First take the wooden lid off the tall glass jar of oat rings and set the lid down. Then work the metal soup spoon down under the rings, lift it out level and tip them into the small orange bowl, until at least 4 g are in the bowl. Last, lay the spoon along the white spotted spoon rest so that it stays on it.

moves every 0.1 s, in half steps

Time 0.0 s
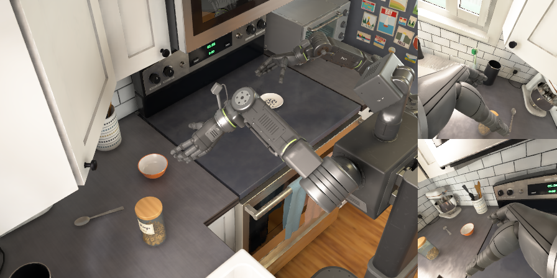C542 R543730581445553435425504566081t513490603i518589604m503590605r489590602l476588586e647747609 L475702474429556543542484589081t513510603i518411604m503411605r489410602l476412586e557683414

R503498499 L503498499
Lt500501500i500498500
Lt500507497i500492496m500495498r500498499
Lt500514493i500488493m500490494r500492496l500496497
Lt499517489i500483489m500483488r500486492l499491493
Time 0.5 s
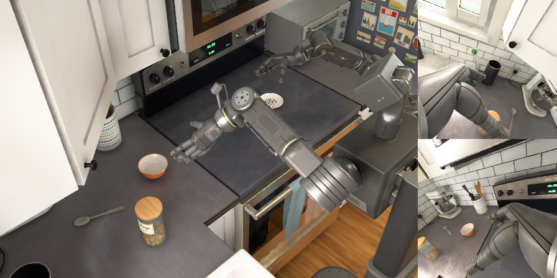C542 R543729581445553435425504566081t513490603i518589604m503590605r489590602l476588586e647747609 L475702474429556543542484589081t513520599i518404601m503404602r489405600l477411585e557683414

Lt500514489i500484489r500485490l498485486
Li500488491m500491493l498487488
Li500492493m500494496r500494495
Lt500502498i500498497r500495495
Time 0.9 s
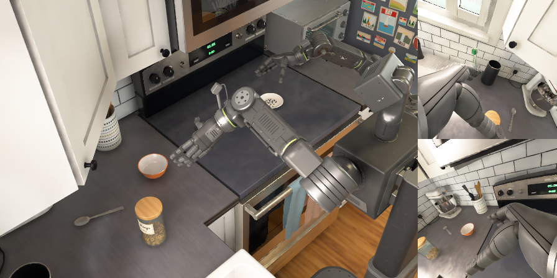C542 R543729581445553435425504566081t513490603i518589604m503590605r489590602l476588586e647747609 L475702474429556543542484589081t513530590i517392594m503391592r489392591l475399575e557683414

Li500497495l499497497
Lm500499499r500498498l499497497
Ll499497496
Ll500498497
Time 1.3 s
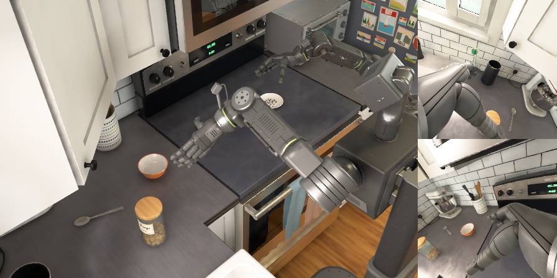C542 R543729581445553435425504566081t513490603i518589604m503590605r489590602l476588586e647747609 L475702474429556543542484589081t512531589i517390590m503389591r489389588l475397572e557683414

Rt500499500i500501500
Rt500495498i500506497m500503498r500501499
Rt500488493i500514492m500510494r500507496l500503498 Ll499498497
Rt499484489i500517489m500514491r500511494l499510493
Rt499485488i500517488m500514490r500517489l499512490
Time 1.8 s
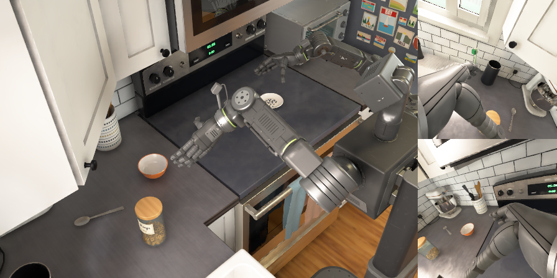C542 R543729581445553435425504566081t512479597i518599600m503598600r489596599l476591584e647747609 L475702474429556543542484589081t512531589i517390589m503389591r489389588l475397572e557683414

Rt499490492i500512490m500512491r500512491l498512488
Ri500508492m500508494r500508494l499508492
Rt501498498i500506493r500505496
Rl499503496
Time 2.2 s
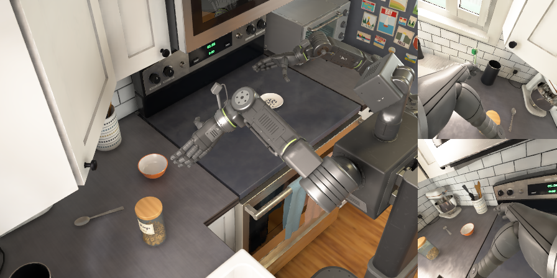C542 R543729581445553435425504566081t512469590i517610591m503610591r489609590l475602574e647747609 L475702474429556543542484589081t512531589i517390589m503389591r489389588l475396572e557683414

Ri500500499r500502498l499503496
R501500498496502500500 L500502504505500498500
R502502496487504496500 L491508518513502495500
R498506495477508493500 L483516534525504490500
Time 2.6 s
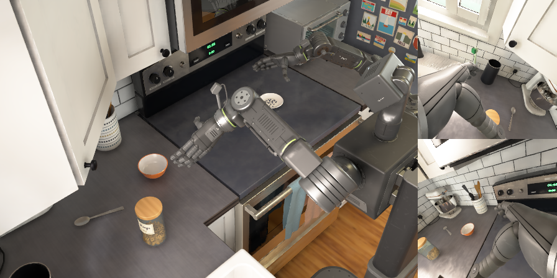C542 R543730581445552435426506567081t513469589i517610590m503611591r489611588l475603572e647747609 L474702475430556544542482589081t512531589i517390589m503389591r489389588l475396572e556684414

R495510496465512490500 L474524549536504486500
R493514496457514488500 L470530557543504481500
R493516496452516488500 L470534561546504478500
R493516496451516487500 L473534560549502477500
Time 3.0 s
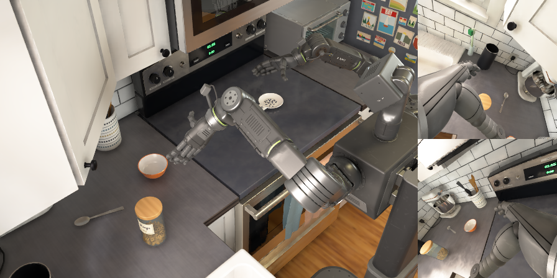C542 R541731580443542429431524569081t513469589i517610590m503611591r489611588l475604572e646748608 L470706483435552556541461582081t512531589i517390589m503389591r489389588l474396571e548686416

R493518496451516487500 L478534558548502474500
R494518499451516487500 L482534556549500473500
R494520499451516487500 L484534552547498472500
R492520498451516487500 L484534550547498472500
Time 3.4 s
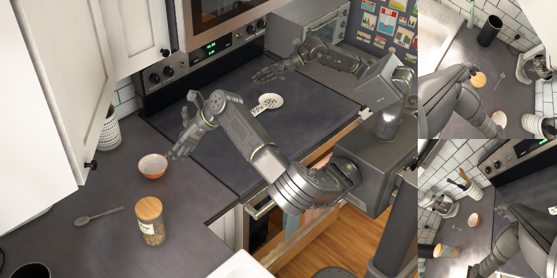C542 R540734580440526425439546565081t513469589i517610590m503611591r489611588l475604572e645751608 L466712493442544569534436569081t512531589i517390589m503389591r489389588l474396571e539690417

R492520498451516487500 L488534548547496472500
R493522496450516489500 L491534547545496471500
R493520496450516489500 L493534546546494469500
R495520497450516489500 L494530544544494468500
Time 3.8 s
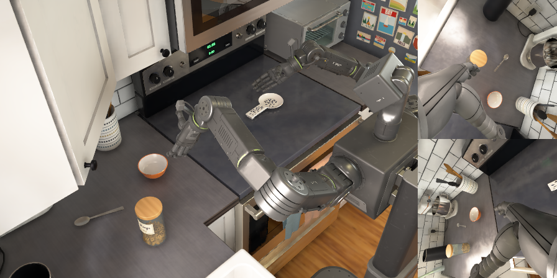C542 R538736580434511425448566555081t513469589i517610590m503611591r489611588l474604572e644755607 L464717500446535577521417552081t512531589i517390589m503389591r489389588l474395571e532695418

R495520497450514489500 L498530541544492468500
R495520497450514489500 L499528539543492467500
R495520496450512489500 L500528540543492467500
R495518496450512489500 L501526538541492467500
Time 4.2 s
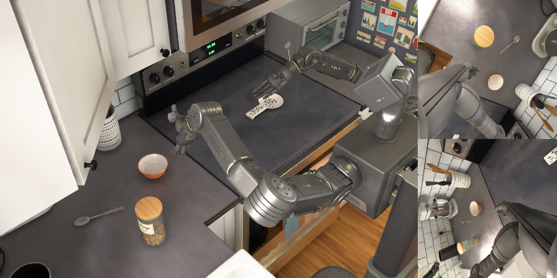C542 R537739580429495430456581539081t513469589i517610590m503611591r489611588l474604572e644758607 L463721507448525582504405532081t512531589i517390589m503389591r489389588l474395571e527700418

R495518496449512486500 L502526537542492465500
R497516496449512486500 L503524535540490464500
R497516496449512486500 L506522534540490464500
R497514496450512489500 L507520532538490463500
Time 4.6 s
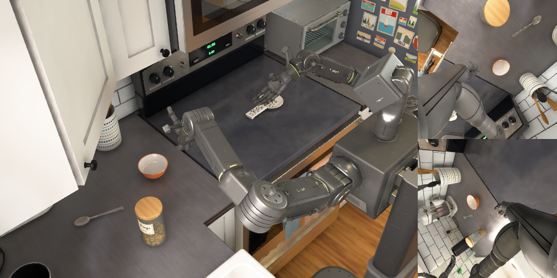C542 R535741579424483437465592517081t513469589i517610590m503611591r489611588l475604572e644762606 L463725513448517583485402510081t512531589i517390589m503389591r489389588l474395570e522706418

R498514495450512489500 L509518531538490463500
R498514495450512489500 L509516531538490463500
R498512495448510488500 L510516529536490462500
R500512496448510488500 L511514528536490462500
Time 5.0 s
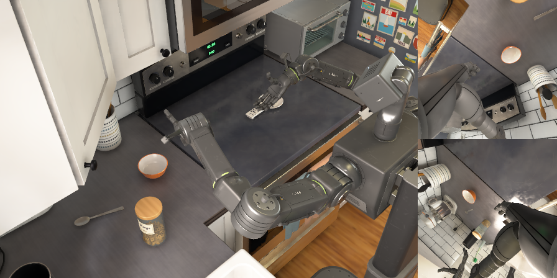C542 R534743579419472448471596494081t513469589i517610590m503611591r489611588l475604572e644765605 L463728518445511583466407489081t512531589i517390589m503389591r489389588l474395570e519712418

R500510496448510488500 L512512526537490460500
R500510496448510488500 L512510526537490460500
R500508496448508488500 L511508523535490459500
R502508496449508486500 L512508521534490459500
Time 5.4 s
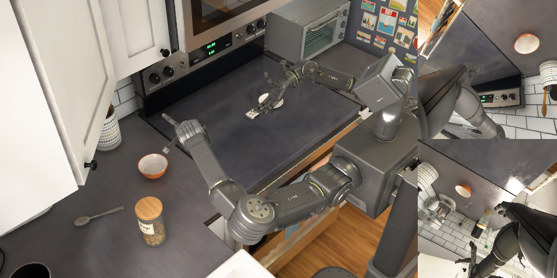C542 R534745579414466461477592469081t513469589i517610590m503611591r489611588l475604572e645769603 L464730522443506582448420470081t512531589i517390589m503389591r489389588l474395570e516718418

R501508498449508486500 L513506520534490459500
R501508498449508486500 L513504520534490459500
R501506498448506488500 L514502518534490459500
R501504498448506488500 L514502516534490459500
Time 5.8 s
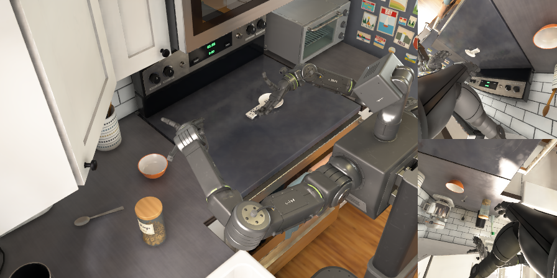C542 R533746579410463475482582446081t513469589i517610590m503611591r489611588l475604572e645771602 L466731525439505579435440454081t512531589i517390589m503389591r489389588l474395570e514724418

R504504497448506488500 L514500513534490459500
R503504499448506488500 L514500511532490458500
R503504499448506488500 L514498509532490458500
R503504499449504486500 L514496507532490458500
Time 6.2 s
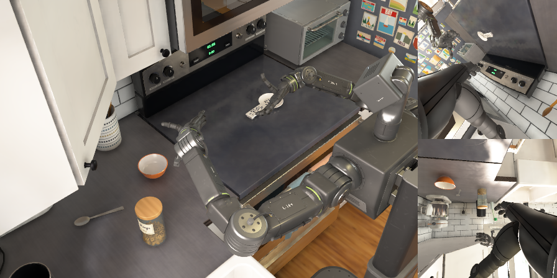C542 R533747579407465488485566426081t513469589i517610590m503611591r489611588l475604572e646774601 L467731527436506577427464442081t512531589i517390589m503389591r489389588l474395570e513730417

R503502499449504486500 L513496504532490458500e487590505
R503502499449504486500 L513494502532490458500
R502502501448504488500 L512496499532490458500
R502502501450504489500 L509494495531490459500
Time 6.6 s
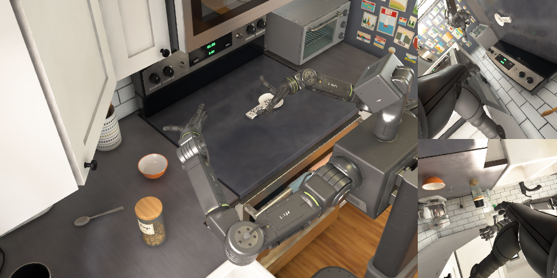C542 R532748580405470499487544411081t513469589i517610590m503611591r489611588l475604572e646776600 L468730528433508574425492434081t512531589i517390589m503389591r489389588l474395570e512743418

R504500502456502490500 L508494493526490464500
R504500500466502492500 L508494493520492472500
L507496495513494482500
R503500499490500497500
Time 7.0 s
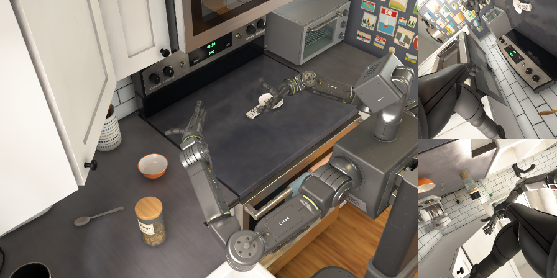C542 R532748580403475506488526404081t513469589i517610590m503611591r489611588l475604572e647778599 L468730527431510572429513431081t512531589i517390589m503389591r489389588l474395570e513750418

hold
hold
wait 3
R504498500
R507496499 L508496497
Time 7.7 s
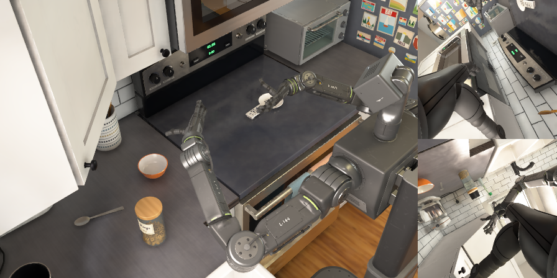C542 R532748580403476506488525404081t513469589i517610590m503611591r489611588l475604572e646778599 L468730527431510572430515430081t512531589i517390589m503389591r489389588l474395570e513751418

L510496498
hold
hold
hold
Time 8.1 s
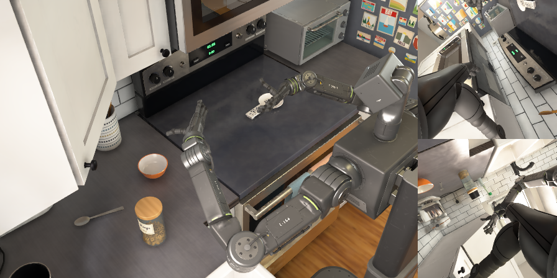C542 R533748580403476506488525404081t513469589i517610590m503611591r489611588l475604572e647778599 L469730527431510572430515430081t512531589i517390589m503389591r489389588l474395570e513751417

hold
R504500500490502497500 L504498495506498492500
R504500502478502494500 L504496493512496484500
R504500502464502491500 L503496488520494472500
R503500504456502490500 L503494486524492465500
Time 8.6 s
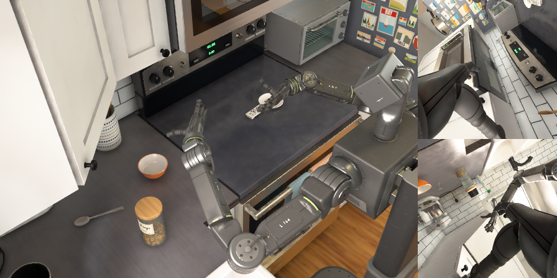C542 R533748580403479508488517402081t513469589i517610590m503611591r489611588l475604572e647778599 L469729527431511571432523430081t512531589i517390589m503389591r489389588l474395570e514753417

R503500504450502489500 L500496482528490460500
R503502504448500488500 L499496479529488459500
R503502504446500487500 L496498476529488459500
R502502505447500485500 L494498475529488459500
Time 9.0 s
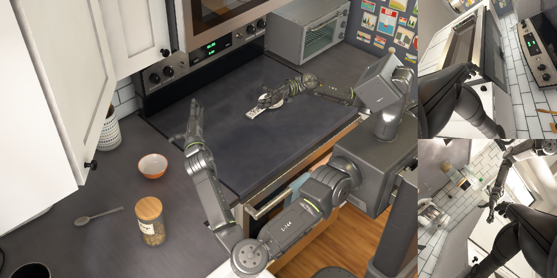C542 R533749581402488513488491401081t513469589i517610590m503611591r489611588l475604572e648780598 L468729524430516569443546432081t512531589i517390589m503389591r489389588l474395570e516757415

R502502505447500485500 L493500472529488459500
R501502507449500486500 L491502469530488457500
R501502507448500488500 L491504469530488457500
R501502507448500488500 L488506465529486459500
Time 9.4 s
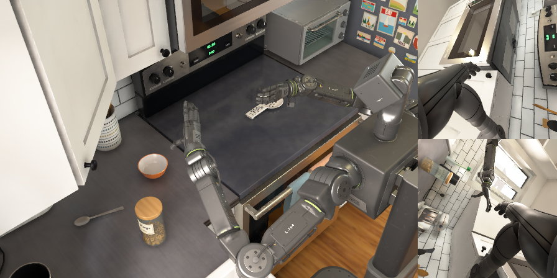C542 R532749582401500515486465407081t513469589i517610590m503611591r489611588l475604572e648780598 L466730519430521568461568438081t512531589i517390589m503389591r489389588l474395570e519757411

R499502506446500487500 L488508465529486459500
R499504506446500487500 L486508464529486459500
R498504508446498487500 L484510463529486459500
R500506509446498487500 L482514460529486459500e519506485
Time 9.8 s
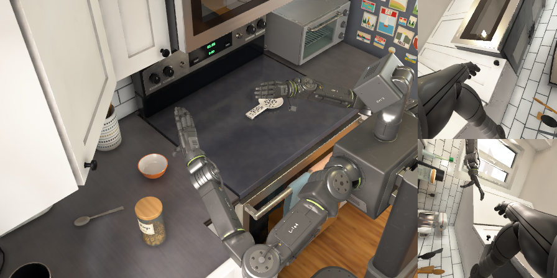C542 R532751583401511513483442421081t513469589i517610590m503611591r489611588l475604572e649781598 L464731514430526567482583448081t512531589i517390589m503389591r489389588l474395570e523752407

R499506511448498488500 L482516460529488459500e520518485
R500506509448498488500 L483518458529488459500e522528486
R497506510448500488500 L483520458531486459500e521530488
R497506510446498487500 L483522456531486459500
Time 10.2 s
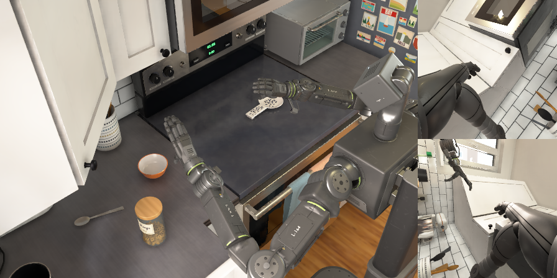C542 R531752584402521507479423439081t513469589i517610590m503611591r489611588l475604572e649781598 L461734508432531567504592462081t512531589i517390589m503389591r489389588l474395570e526756405

R497508512447498485500 L485524457531486459500
R497508512447498485500 L485524457531486459500
R497510512448500488500 L485526457531486459500
R497512512448500488500 L484530455533486460500
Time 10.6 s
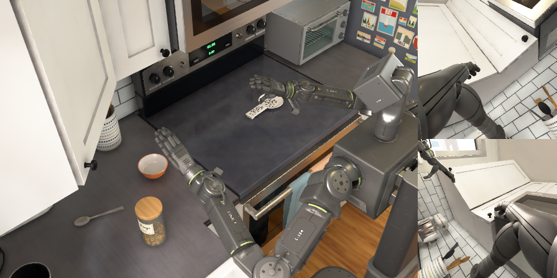C542 R530754586404529499473411462081t513469589i517610590m503611591r489611588l475604572e649780598 L458739501434534567527594479081t512531589i517390589m503389591r489389588l474395570e530759403

R497514512448500488500 L484532455533486460500
R494514513446498487500 L487532454533486460500
R494514513446498487500 L489534454533486460500e524518492
R494516513446498487500 L489536454532484462500e524518492
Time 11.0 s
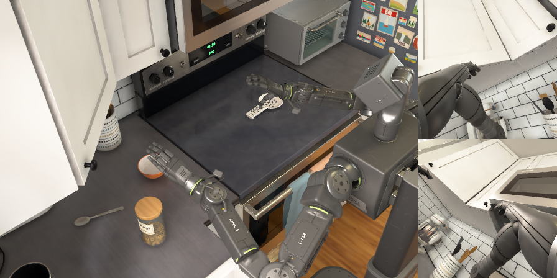C542 R529756588407534489467406488081t513469589i517610590m503611591r489611588l475604572e649780598 L455744494437535569547588497081t512531589i517390589m503389591r489389588l474395570e534764401

R494518513448500488500 L489538454534484463500e524518492
R493520514448500488500 L492540454534482463500
R493520514446500487500 L492542454534482463500
R493522514446500487500 L493544454534482463500
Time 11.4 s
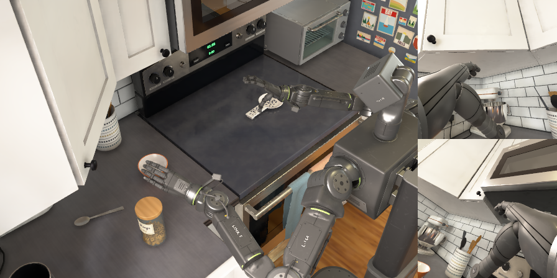C542 R527759589409536478460409514081t513469589i517610590m503611591r489611588l475604572e648781598 L454750487438535570562576517081t512531589i517390589m503389591r489389588l474395570e538767400

R493524514446502487500 L495546455534482463500
R490526515448502488500 L497546456535482464500
R490528515448502488500 L499548457535482464500e525524499
R489530517448502488500 L500550458535482464500e525524499
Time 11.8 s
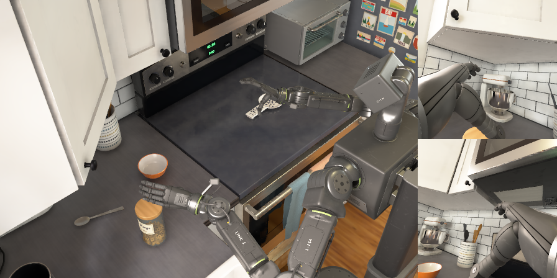C542 R525763591412535469455420539081t513469589i517610590m503611591r489611588l475604572e647781597 L452757480438534571573558536081t512531589i517390589m503389591r489389588l474395570e542772400

R490532515446504487500 L502552459535482466500e525522499
R490534515447504485500 L505554458535480466500
R489538514447504485500 L507556459535478466500
R488538516449504486500 L509556460535478466500
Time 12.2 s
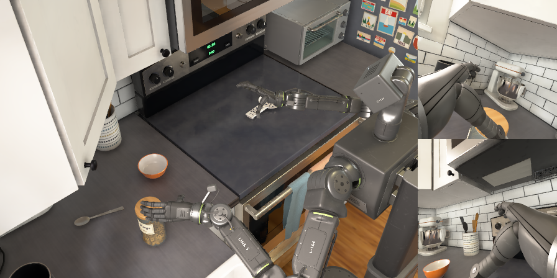C542 R523768593414532461450437560081t513469589i517610590m503611591r489611588l475604572e646781597 L452766474437532571577535553081t512531589i517390589m503389591r489389588l474395570e547776400

R488542516448506488500 L512558461535478466500
R489544517449506486500 L513558464533478465500e524524505
R491542514452506488500 L515554469531480468500e523520502
R492536512461506490500 L515546474526484475500
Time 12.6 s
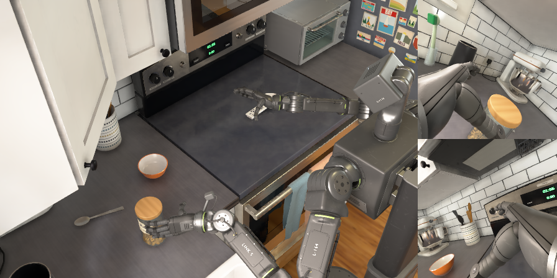C542 R521775596415526455448459575081t513469589i517610590m503611591r489611588l475604572e645782596 L454775468435531569575511566081t512531589i517390589m503389591r489389588l474395570e551780401

R496524507472506493500 L511532483518488482500
L507516490
R501506503
R502500501498500499500
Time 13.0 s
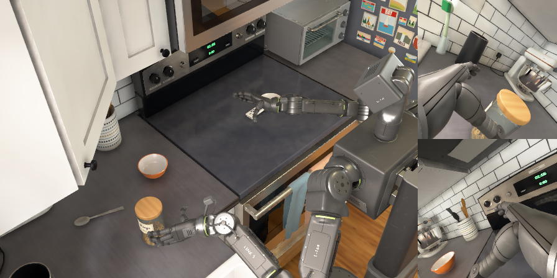C542 R520778597414523454449471581081t513469589i517610590m503611591r489611588l475604572e644784595 L455779466434531568572500570081t512531589i517390589m503389591r489389588l474395570e553782401

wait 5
L503498499
hold
L500498500
hold
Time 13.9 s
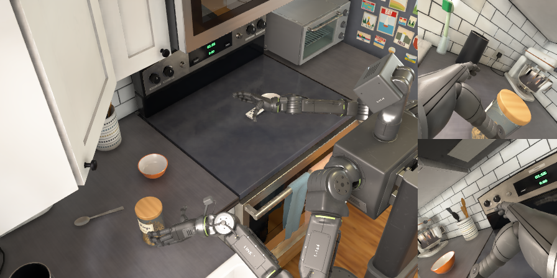C542 R520778597415523454448471580081t513469589i517610590m503611591r489611588l475604572e644783596 L455779466433531568571500570081t512531589i517390589m503389591r489389588l474395570e553782401

hold
hold
hold
R504506502495502497500 L500512504
R502516505488502497500 L495526511t500499500r500501501l500500499
